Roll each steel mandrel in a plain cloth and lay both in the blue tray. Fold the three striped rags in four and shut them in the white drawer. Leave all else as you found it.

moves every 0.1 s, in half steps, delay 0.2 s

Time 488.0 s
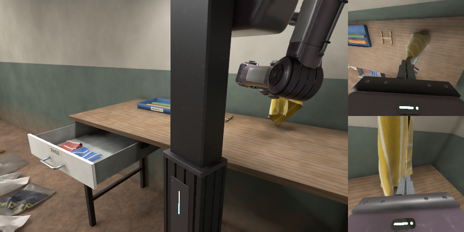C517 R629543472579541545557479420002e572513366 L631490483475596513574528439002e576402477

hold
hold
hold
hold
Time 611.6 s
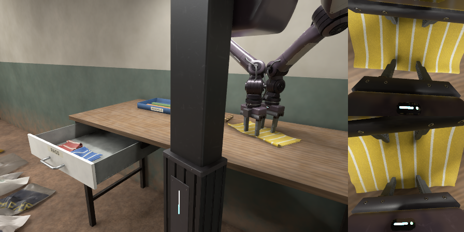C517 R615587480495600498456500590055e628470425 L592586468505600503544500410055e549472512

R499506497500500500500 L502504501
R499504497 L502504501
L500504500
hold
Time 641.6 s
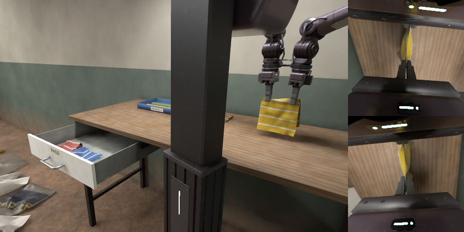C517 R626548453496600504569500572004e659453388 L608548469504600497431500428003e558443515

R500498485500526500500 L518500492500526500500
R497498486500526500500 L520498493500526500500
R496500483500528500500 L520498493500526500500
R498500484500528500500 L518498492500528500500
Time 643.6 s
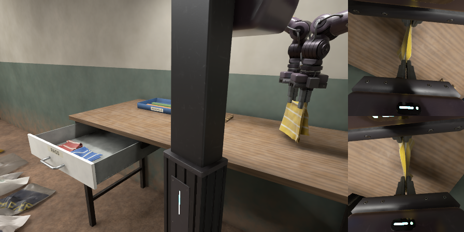C517 R627548438501600507599500486004e660459372 L630548463499600495401500515003e576438497

hold
R496500499500500500500
R496500499
hold
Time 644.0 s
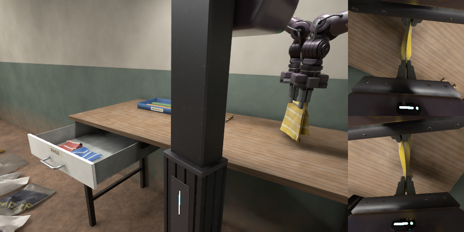C517 R627548438501600506599500484004e660459372 L630548462499600494401499516003e576438497

hold
hold
hold
hold
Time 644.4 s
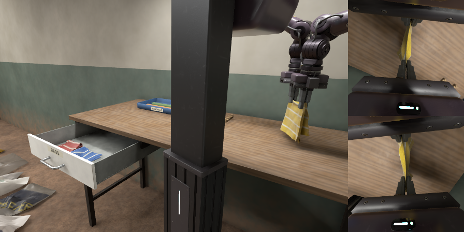C517 R627549437501600506599500484004e660459372 L630548462499600495401499516003e576438497

hold
R496498499
hold
hold
hold
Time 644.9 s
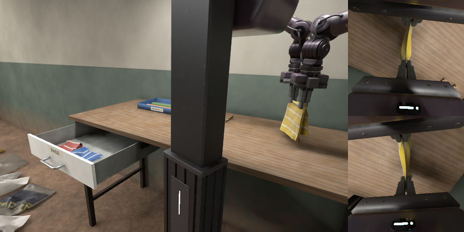C517 R626548437501600506599500484004e660459372 L630548462499600495401499516003e576438497

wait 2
B496501499
B488503497
L495498502 B478506495
B469508493
B460511491
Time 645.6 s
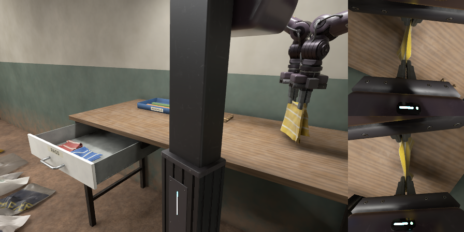C517 R623549435501600506599501483004e656459369 L628549460498600494401499516003e573438495

B452513489
B447515487
L497498503 B442516486
B438517486
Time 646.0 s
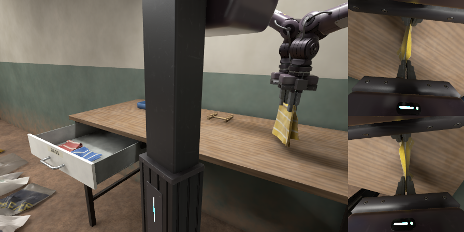C517 R604548423501600506598500480004e636459356 L609548448498600495402500520003e557438485

B436517485
B436517485
B437517485
B439517485
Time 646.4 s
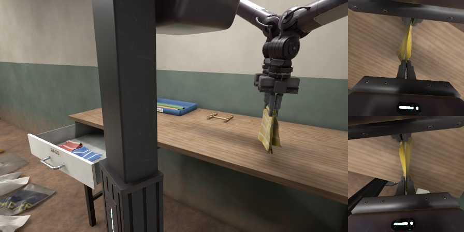C517 R579548407502600506597500476004e607459339 L585548432498600495403499524003e534438471

B442516486
B448515488
B454513489
B461510491
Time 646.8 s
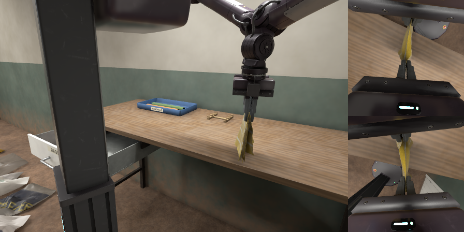C517 R555548394502600506596500472004e580459325 L562548419498600495404500528003e513438460

B469508493
B479505495
B489503497
B496502499
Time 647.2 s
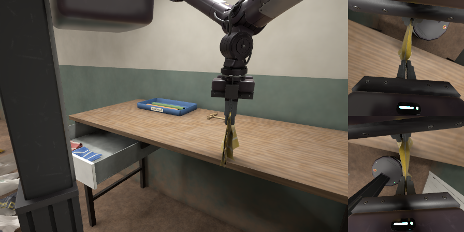C517 R541548388502600506595500469004e565459318 L549548412498600495405500530003e501438454

B497506498
B492513495
B486521492
B480528490
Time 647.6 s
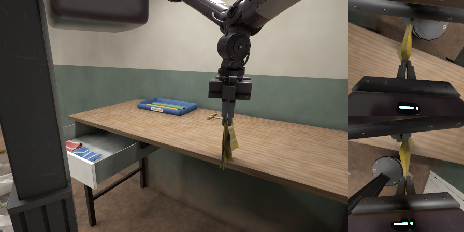C517 R541549388501600506595501469004e563459318 L549549412497600495405499531003e500438454

B476535487
B473540485
B470545483
B467549481
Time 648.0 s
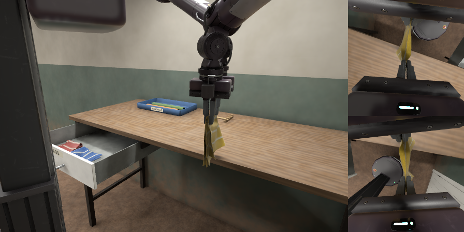C517 R522548392502600506594500465004e543459322 L531548416498600495406500535003e486438461

B466553480
B464555479
B463557479
B462558479
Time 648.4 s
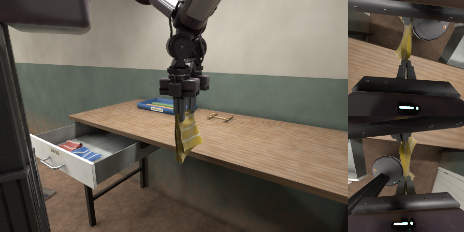C517 R500549399502600506591500459004e516459328 L510548422497600495408499540003e467438470

B463557479
B464555479
B465553480
B467550481
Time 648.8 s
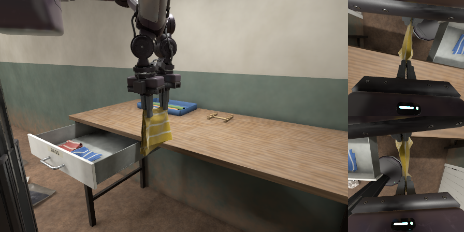C517 R474548409503600506589500454004e486459336 L486548432497600495411500546003e447438481

B470546482
B473541484
B476535487
B480529489
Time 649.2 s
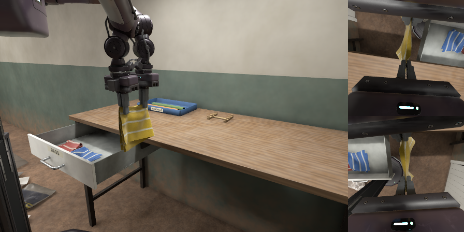C517 R455548418503600505586500449004e462459345 L468548440497600495414500551003e431438492

B485523491
B490515494
B495508497
hold
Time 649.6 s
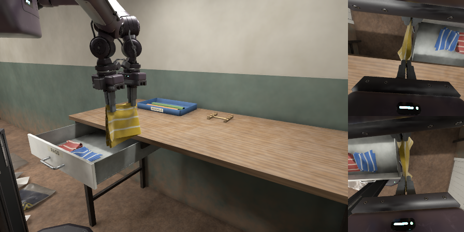C517 R444548424503600505584500446004e450459349 L458548445497600495415500553003e423438497

hold
hold
hold
hold
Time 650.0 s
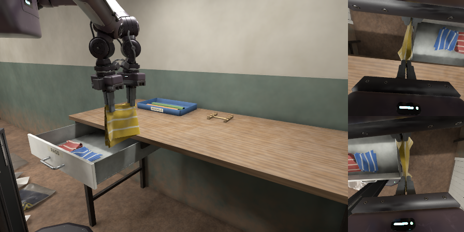C517 R445549423503600505584500446004e449459350 L459549445496600496415499553003e422438498

hold
hold
hold
hold
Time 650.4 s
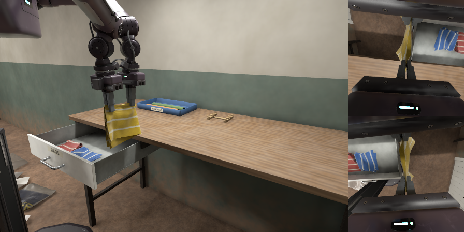C517 R444548423503600505584500446004e449459350 L458548445497600496415500553003e422438498

hold
R497498501 L497498501
hold
hold
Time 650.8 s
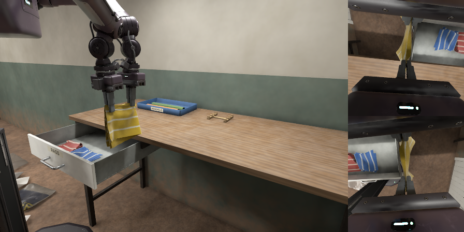C517 R444549423503600505584500446004e449459350 L458548445497600496415499553003e422438498

hold
hold
hold
hold
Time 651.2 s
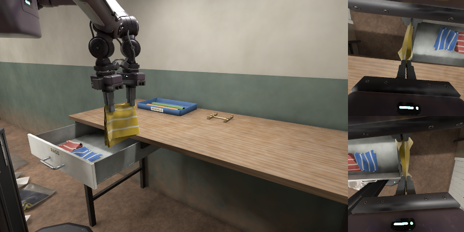C517 R444548423503600505584500446004e449459350 L458548445497600496415499553003e422438498

hold
hold
hold
hold
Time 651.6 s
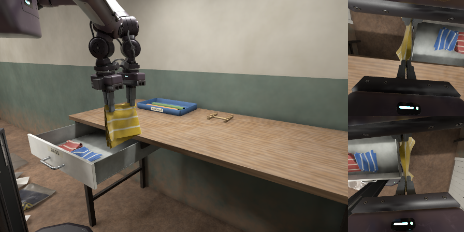C517 R444548423503600505584500446004e449459350 L458548445497600496415499553003e422438498

hold
R496504499 L496504500
R494510498 L496510499
R493518495 L495518496
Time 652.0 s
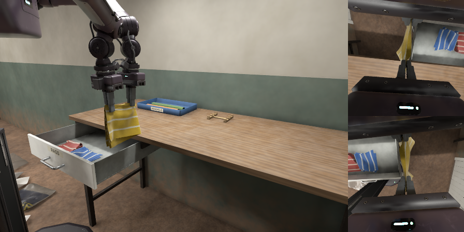C517 R444549423503600505584500446004e449459350 L458549445497600496415499553003e422438498

R493526491 L494526493500502500500
R492534488500502500500 L493534491
R492538488 L494538489499502497500
R489540489498502499500 L494540489
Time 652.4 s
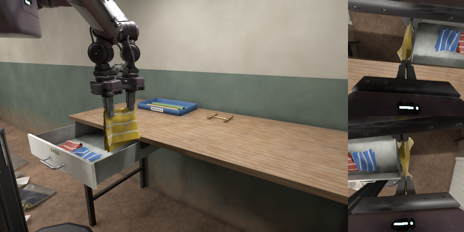C517 R444555421503600505584500446004e448462348 L457555443496600496416499554003e423443495

R491538490498502499500 L492538493
R490538494 L491538494498502499500
R491538496 L493536497499502497500
R489536500498500499500 L491536501e492538499
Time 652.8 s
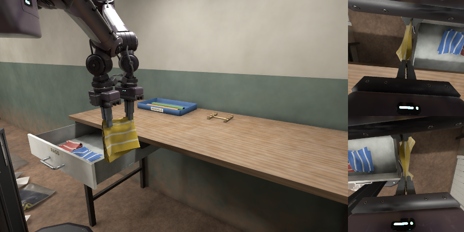C517 R442564419503600505583500445004e446466348 L456564440497600495417500555003e423449492

R488534502499502497500 L490534503499502497500
R487532506499500497500 L488532508499500497500
R486530507497500497500 L488528508498500495500
R484526509497500497500 L485526511
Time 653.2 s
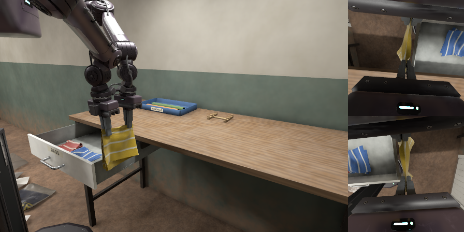C517 R440572419505600504583498445004e445470350 L455572441498600494417502555003e421456492

R480520512497500497500e503514525 L482522514497500497500
R475516514498500495500e504512527 L476516516497500497500e491516529
R474512518498500495500 L474512518498500495500e488520536
R471512519497500497500 L473510519498500495500
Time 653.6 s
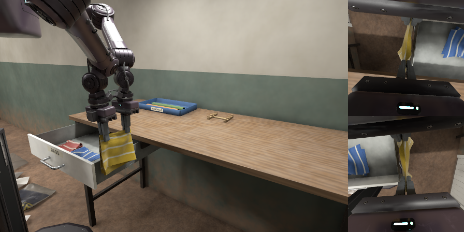C517 R437577422508600502583495445004e445473355 L451577443501600492417505555003e420459497

R471510519497500497500 L471510519498500495500
R469508518497500497500 L471510519498500495500e483516536
R470510516496500494500 L471512519498500495500e480522539
R474514518 L473514519497500497500e483516532
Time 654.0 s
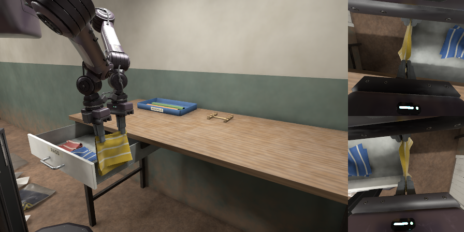C517 R431579426510599500583492445004e445477361 L445579447505599490417509555003e417462505

R474518518497500497500 L476516518497500497500e486512525
R477522515497500497500 L479522515498502495500
R479526511497500497500 L478528513498502495500
R481528510497500497500 L482530512497500497500
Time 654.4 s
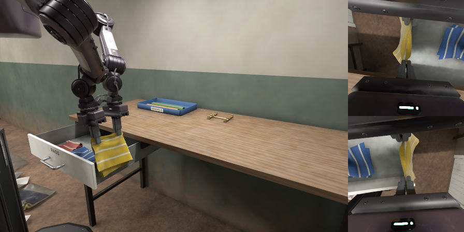C517 R426584429513599498583488445004e443482368 L440584451507599488418513555003e413466511

R481530510498500495500 L483530510497500497500e482526512
R481534510498500495500 L483532510498500495500e476534516
R483534510497500497500 L482534512498500495500e478530513
R483532510497500497500 L485532511498500495500e483524506
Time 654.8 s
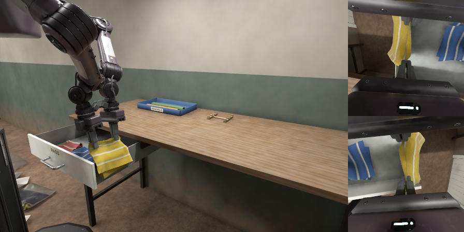C517 R422591432517598496582484445004e440487373 L436591453510599486418516555003e409471514

R483530510 L486530509e479526509
R482528508499500497500 L483528510499500497500e476530512
R484526509499500497500 L483526510497500497500
R481524510499500497500 L483524510
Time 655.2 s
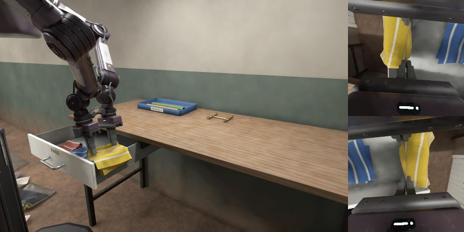C517 R419598434519598494582481445004e436491379 L433598455512598485418519555003e404477517

R481524510499500497500 L483524510499500497500
R484522509497500497500 L483524510500500496500
R484522509 L483522510e480518507
R481522510499500497500 L483522510499500497500e472522511
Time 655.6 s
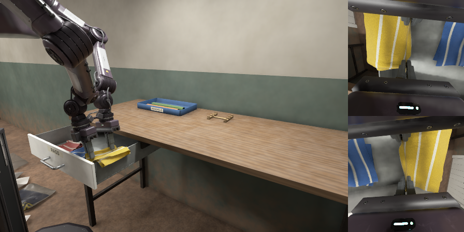C517 R415603436521597493581478446004e432494383 L430603458514598484419521554003e401480518

R481522510 L483522510497500497500
R484518507499500497500 L486518509
R487516506 L486516507499500497500
R490512505 L491512505
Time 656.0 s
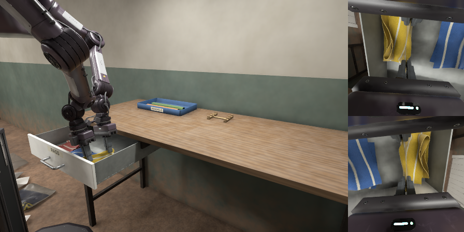C517 R412608439523597492581477446004e428497388 L426608460516597482419523554003e397484520

R495506502 L495506502
R496502499
L498500499
hold
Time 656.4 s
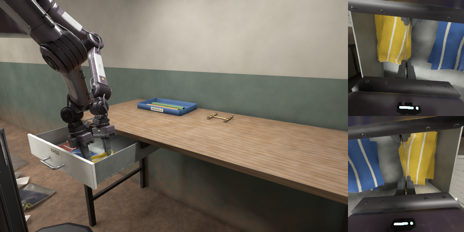C517 R411610440523597492581476446004e426498389 L425610461517597482419524554003e396485520

hold
R496500500498500499500 L497500501
R493502502 L494500504
R487504506 L489502506
R484504507 L484504509501500498500e485508511
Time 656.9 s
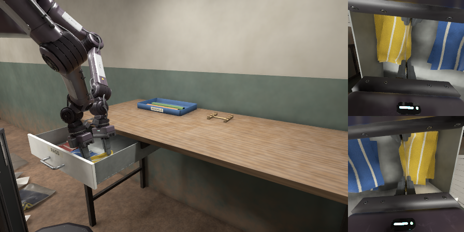C517 R410610440523597491581476446004e426498390 L425610461517597482419524554003e396485520

R482504508e491502518 L481506510e480510513
R482504508 L483506510e480508512
R483506510 L485506511
R484508507 L486506509
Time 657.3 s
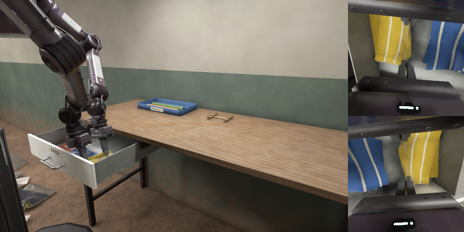C517 R407612442523597491581476446004e423499393 L421612463517597482419524554003e392487523

R484506507 L486504507
R487506506 L486506507
R488506504 L488506508
R488506504 L489506506
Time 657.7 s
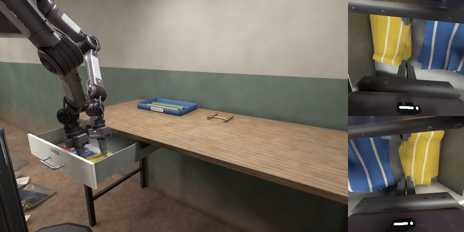C517 R404613444523597491581476446004e420501395 L418613465517597482419524554003e390487524

R490504503 L492504503
R493502502 L495502502
hold
hold
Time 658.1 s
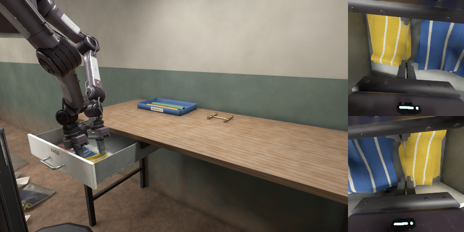C517 R402615445523597491581476446004e419501397 L416615467517597482419524554003e389488524

hold
R499498497501500498504 L500498500500500500510
L500498500500500500505
R499500497500500500509 L500498500501500498510
R497500497
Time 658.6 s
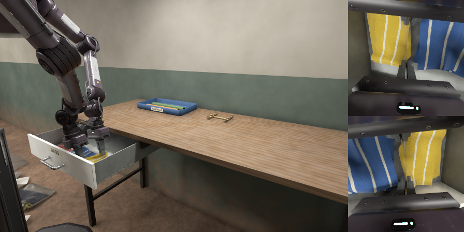C517 R402614445524597491580475446004e418501397 L416615467517597482419524554003e389487525

R497498497500500500511 L498500499502500501513
R498496499 L496498499
R497496501 L496496499
R496496500501500503500 L496496500
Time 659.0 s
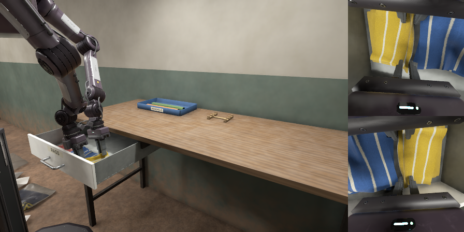C517 R402614445524597491581475446016e418501397 L416614467517597482419524554016e389487525

R496496500501500503503 L494496500502500501503
R497496501502500501500 L494494500501500503500
R495494502504500501500 L494492500501500503500
R493490502503500503500 L493490502503500503500
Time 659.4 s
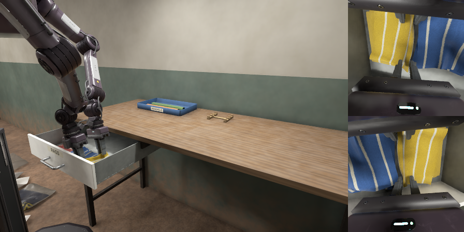C517 R401614446523597492581477446019e419501396 L415614468516597483419523554019e389487525

R490486503504500506500 L490486503504500506500
R490484503504500506500 L490482503504500506500
R490482505505500509500 L490482505506500507500
R490480505505500509500 L491480505505500509500
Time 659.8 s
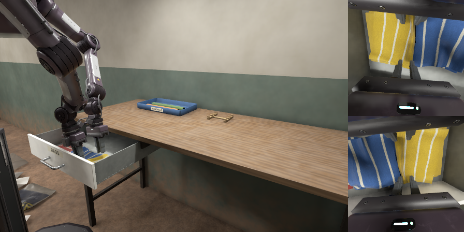C517 R399611447519598495582481446019e421501394 L414611468513598485418519555019e389485527

R492478503506500507500 L492478503505500509500
R493476502506500507500 L493476502505500509500
R496472500505500509500e520488487 L494472500505500509500
R496470499505500509500e523486485 L497470501505500509500
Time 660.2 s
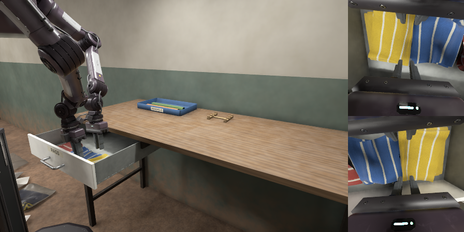C517 R398606448513599499583488445019e424499391 L412606470506599489417511555019e391483528

R501466496504500506500 L503466499506500507500
R504460495504500506500 L507460498504500506500
R507454492504500506500 L510454495504500506500
R509452488 L514452497
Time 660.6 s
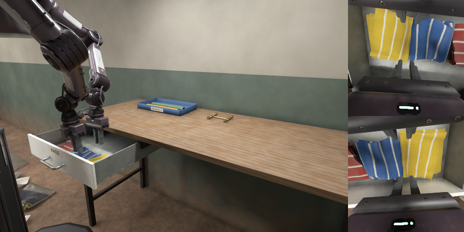C517 R398599448508600502583495445019e429496386 L413599470501600493417505556019e393480529

R511452489501500503503 L515452495503500503500
R513452490503500503500e523480479 L516450498503498503500e519474501
R513450488501496503505 L515448500503496503505
R515450484499492502500 L515450506501492503500
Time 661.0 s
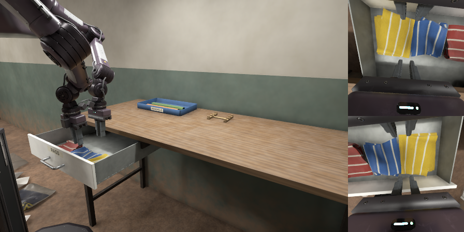C517 R400588446505600504583499445019e434493380 L416588470499600495416502555019e396475530

R515450484499488502506 L515450510499488502508
R517450485500486500500 L515450512500486500500
R514458486500486500500 L511458511502486501500
R511470489500490500500 L510468508502490501500
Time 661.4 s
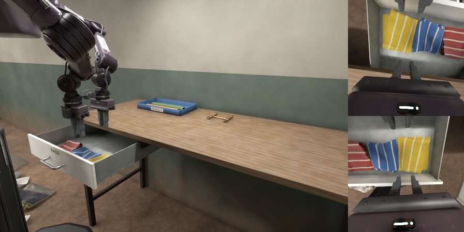C517 R404577443503600505588500452027e438489376 L420577472498600495412501548027e396469534

R506484491500494500500 L503482503500494500500
R501492496
L498498499
hold
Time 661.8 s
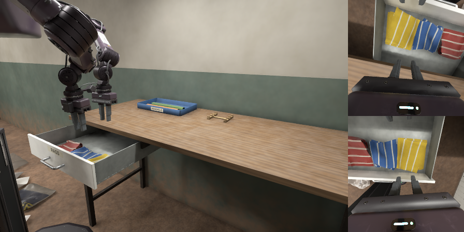C517 R406573441503600505590500457027e440486374 L421573473498600495410500543027e395467535

hold
hold
R500500496e506492500 L493500495500496500500
R504498491500498500500 L488502493500492500500
R510496487 L479502487501484498500
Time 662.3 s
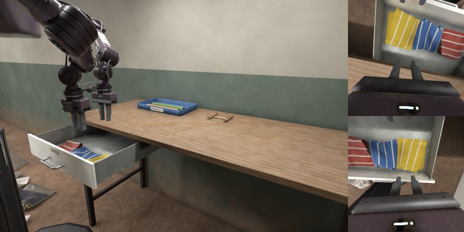C517 R406573441503600505590500456027e441486375 L421573473498600495410500543027e395467535

R516494482500498500503 L471504482503478497500
R520494478500496500500 L463506479503474497500
R521494474500494500500 L462506476501470496500
R521494474 L460506476501468496500
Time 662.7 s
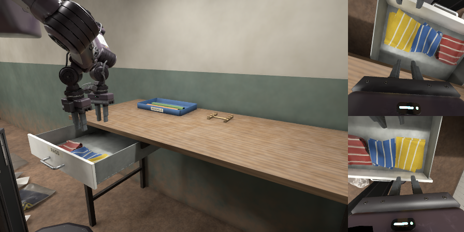C517 R409572438503600505591500458027e442483371 L416574470500600496405501530027e393471535

R521494474500496500500 L459506478503468497500e497520492
R520494476500496500500 L459506478503470497500e498520488
R520494476500496500500 L461506478501470496500e494522489
R520494476500494500500 L459506478501470496500
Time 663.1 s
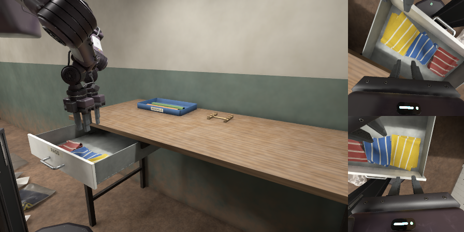C517 R414571433502600505592500461030e443480364 L408575465503600498400503507027e391476533

R521494474500494500500 L459506478503470497500
R521492474500496500503 L459506478503470497500
R520492476500496500500 L459506478501468496500
R520494476500496500500 L459506478501468496500
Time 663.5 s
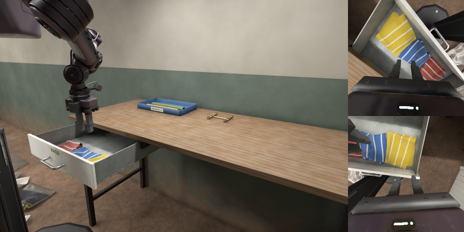C517 R419570427502600505594500465030e444477357 L400577460506600501402506483027e389482530

R520494476501496498500 L461508480503470497500
R520494476501496498500 L461508480503470497500
R520494476500496500500e502478477 L459506478501468496500
R520494476500494500500 L459506478501468496500
